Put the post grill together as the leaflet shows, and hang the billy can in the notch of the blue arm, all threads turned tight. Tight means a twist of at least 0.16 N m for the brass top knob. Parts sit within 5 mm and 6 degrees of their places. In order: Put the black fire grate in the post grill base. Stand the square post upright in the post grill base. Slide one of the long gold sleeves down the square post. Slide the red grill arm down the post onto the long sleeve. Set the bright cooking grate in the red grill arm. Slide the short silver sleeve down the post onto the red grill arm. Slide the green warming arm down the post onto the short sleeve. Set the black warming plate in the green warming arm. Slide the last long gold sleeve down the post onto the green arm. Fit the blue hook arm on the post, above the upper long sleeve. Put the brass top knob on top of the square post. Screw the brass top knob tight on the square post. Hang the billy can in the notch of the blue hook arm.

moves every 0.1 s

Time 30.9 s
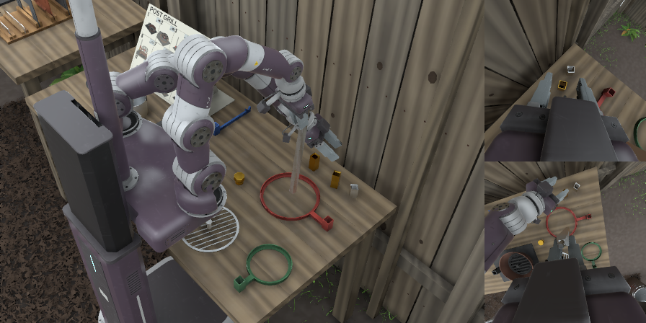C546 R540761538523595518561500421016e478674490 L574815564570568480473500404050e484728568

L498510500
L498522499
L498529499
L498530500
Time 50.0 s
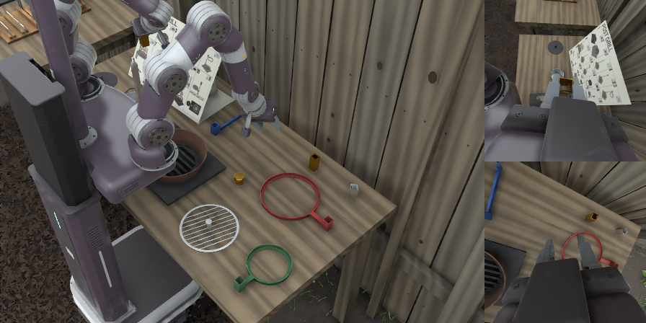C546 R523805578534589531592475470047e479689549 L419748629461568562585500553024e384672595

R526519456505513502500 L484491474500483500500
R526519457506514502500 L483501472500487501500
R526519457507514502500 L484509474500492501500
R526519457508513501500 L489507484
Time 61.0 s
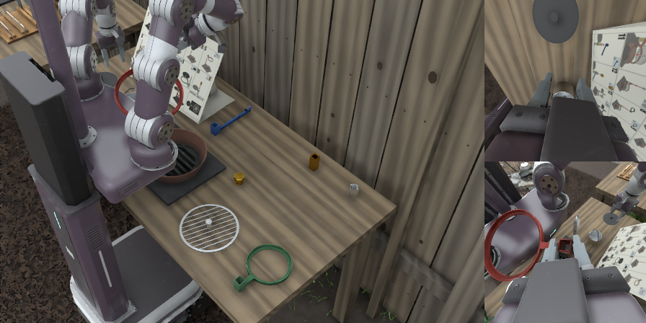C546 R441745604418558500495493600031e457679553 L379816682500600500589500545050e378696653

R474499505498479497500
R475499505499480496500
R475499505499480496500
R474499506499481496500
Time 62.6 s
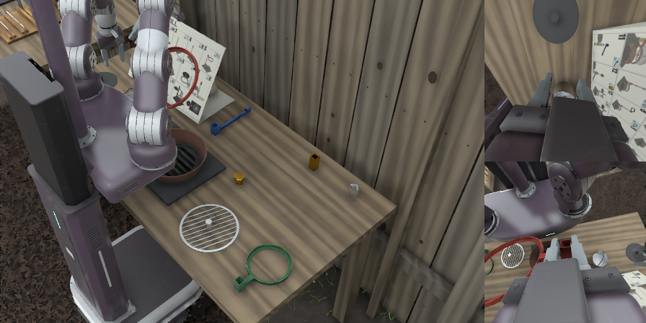C546 R419748617442568454437499578025e445691578 L379816682500600500589500545050e378695653

R540489512499516499500
R539492513499518499500
R539494514499518499500
R540495513499518499500
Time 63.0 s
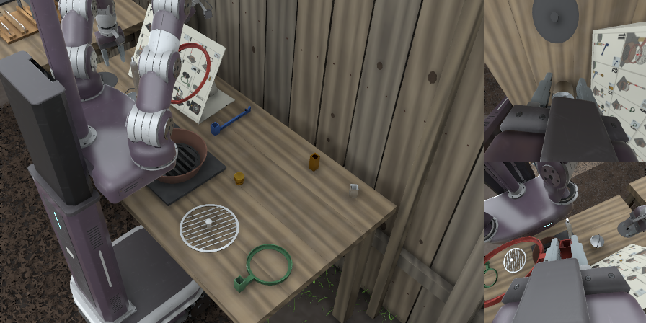C546 R436745623433568470459499591025e455692577 L379816682500600500589500545050e378695653

R541497510499518499500
R541500505499518499500
R541502501499518499500
R540505495499518499500
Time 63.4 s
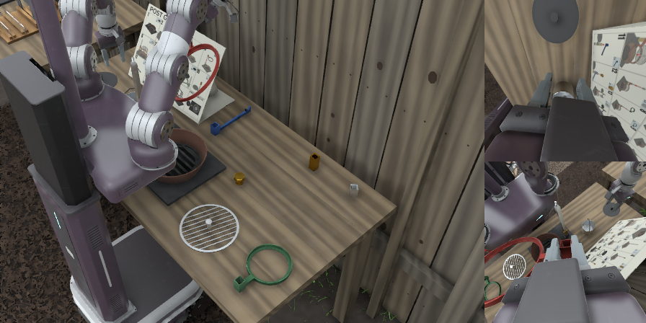C546 R454745627427568490485499599025e465693574 L379816682500600500589500545050e378695653

R539508490499518499500
R537511485498518500500
R536512481498518500500
R535513479498518500500
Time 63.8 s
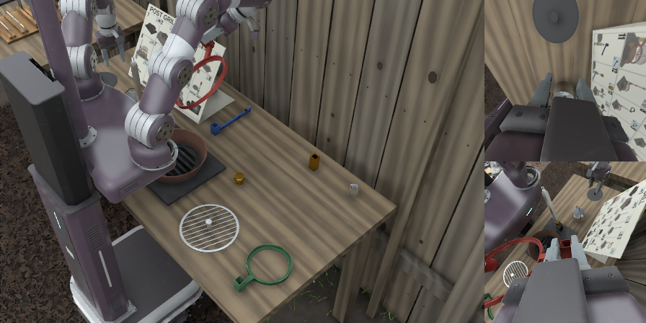C546 R469749623427568508510498600025e472690565 L379816682500600500589500545050e378696653

R534513479498518499500
R534514479497517500500
R534514479497517500500
R534515479498518500500
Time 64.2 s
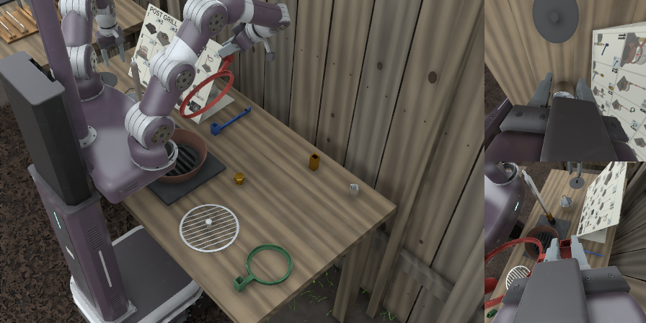C546 R486757614433568529539499592025e477689557 L379816682500600500589500545050e378696653

R534514479499518500500
R534514478498518501500
R534513478498517501500
R534514478498517501500
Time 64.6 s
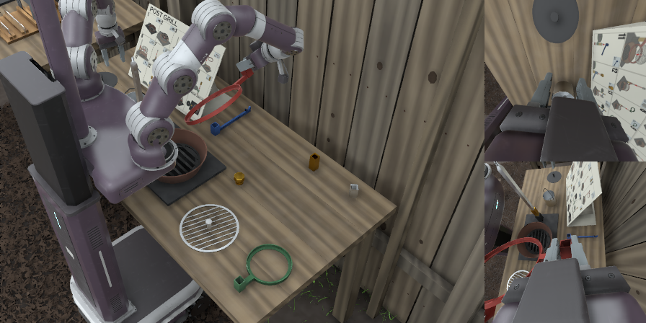C546 R502763606444568547563499578024e483689549 L379816682500600500589500545050e378696653

R533515477498518501500
R531515475498518501500
R529515473498518501500
R527515471499518501500
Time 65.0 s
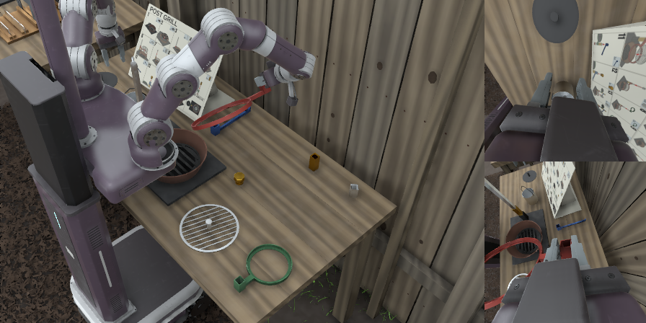C546 R516771595458568560582499557024e488691542 L379816682500600500589500545050e378696653

R525515469499518501500
R523516468499518501500
R522515467499517501500
R521516466499517501500
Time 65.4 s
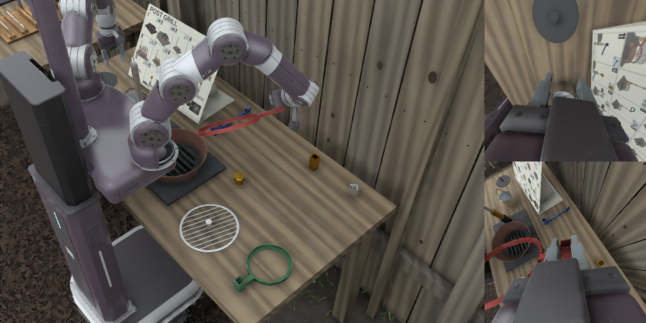C546 R526777584474568569593499536024e491692533 L379816682500600500589500545050e378696653

R521516466499518502500e511504481 Le499500500
R520516466499518502500
R520517465499518502500
R520516465499517502500
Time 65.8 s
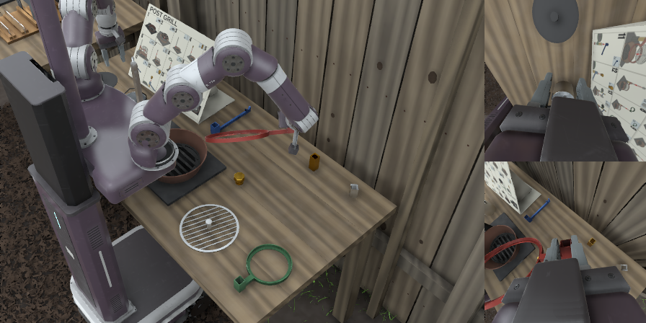C546 R536785569494568573600499509024e494694525 L379816682500600500589500545050e378696653

R520516465500518502500
R520516465500518501500
R520516465500518501500
R521516465500518502500
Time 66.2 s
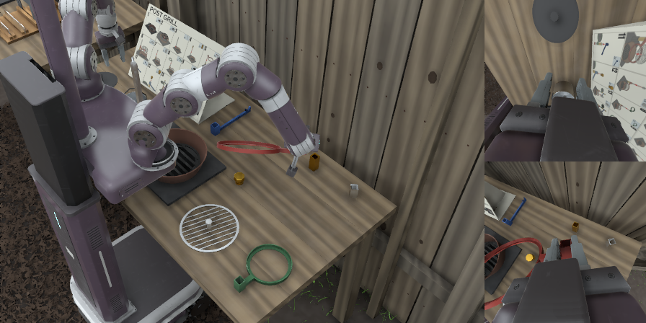C546 R547794552516568571598499479024e497698516 L379816682500600500589500545050e378696653

R521516465500518502500
R520516465500518501500
R520516464500518501500
R520516464501518502500
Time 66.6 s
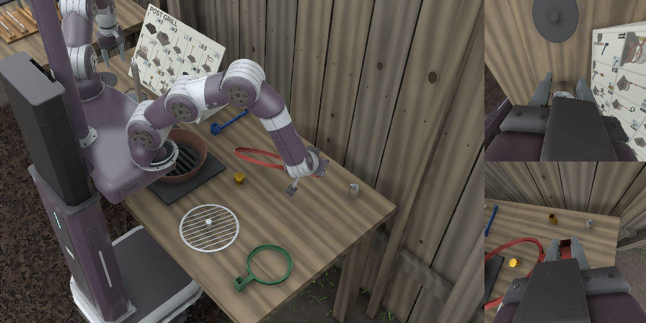C546 R557802536535568564588499453024e500704508 L379816682500600500589500545050e378696653

R520516465501518501500
R519518466500518501500
R517521469500517501500
R512529477501513501500
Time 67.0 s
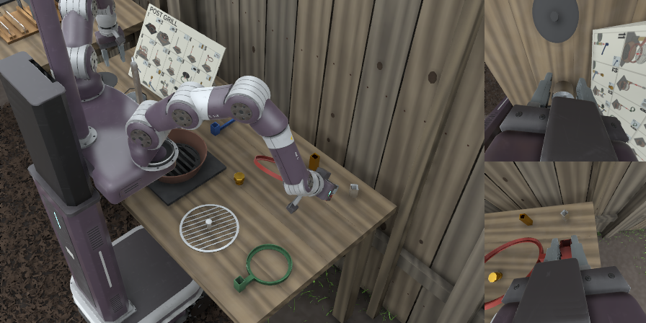C546 R565809523549569554574499433024e503711502 L379816682500600500589500545050e378696653

R507536487501508501500
R503531494501504501500
R499522499
R498517501
